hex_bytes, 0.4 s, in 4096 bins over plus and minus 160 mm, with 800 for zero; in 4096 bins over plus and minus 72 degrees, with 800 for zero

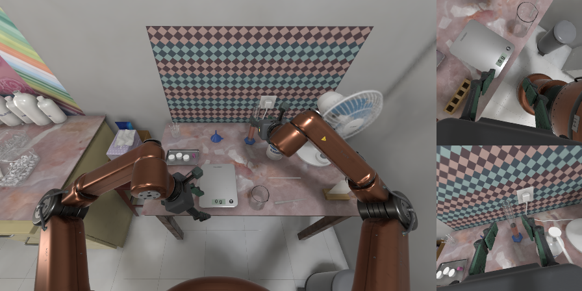R 184 496 545, -3 49 87, 100 0 4, 65. L -57 599 218, 37 92 12, 31 0 -95, 75. Camera 749, 0 78 63, 100 0 0

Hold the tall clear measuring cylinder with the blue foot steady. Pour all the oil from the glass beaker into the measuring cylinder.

done
